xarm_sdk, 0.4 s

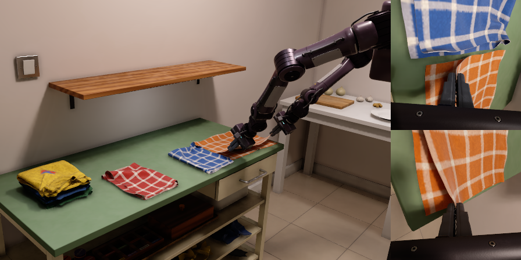R 619 -113 831, 64 -4 -76, 76 -5 65, 2. L 638 207 831, 65 -4 -76, 76 -5 65, 2. Base. Camera -357 1559 1492, 63 -70 -33, -73 -68 4
right.set_servo_cartesian([619.1, -113.3, 830.7, 139.7, 0.0, 86.3])
right.set_gripper_position(14)
left.set_servo_cartesian([638.4, 206.7, 830.6, 139.7, -0.1, 86.6])
left.set_gripper_position(15)
base.move(0.0, 0.0, 0.0)

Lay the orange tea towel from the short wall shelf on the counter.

right.set_servo_cartesian([610.8, -112.0, 813.0, 139.7, 0.0, 86.3])
right.set_gripper_position(0)
left.set_servo_cartesian([627.9, 208.3, 813.0, 139.7, -0.2, 86.5])
left.set_gripper_position(0)
base.move(-0.1, 0.0, 0.0)
